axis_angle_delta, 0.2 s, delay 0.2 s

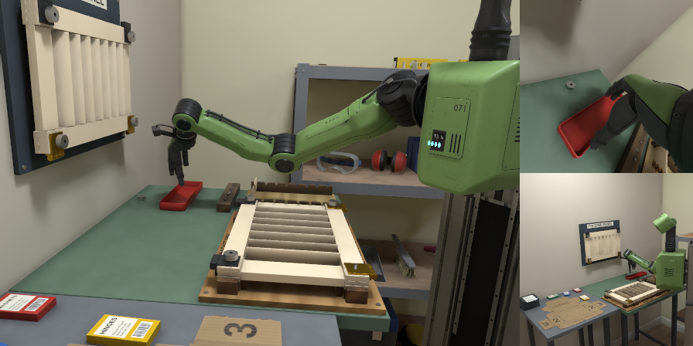R 479 -614 76, -6 -4 -100, -8 -100 5, 92, tips 15 -7 125, 24 100 125, 6 101 126, -10 40 66. Base. Camera 775 503 364, -44 -87 -23, -89 44 4

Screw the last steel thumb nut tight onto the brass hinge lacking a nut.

position: 2.4 -1.5 0.5; rotation: 0.35 -0.05 0.93 5.4; gripper: 9.2; thumb: 0.0 0.0 0.0; index: 0.0 -0.1 0.1; middle: 0.0 0.0 0.0; ring: 0.0 0.0 0.0
base: 0.0 0.0 0.0
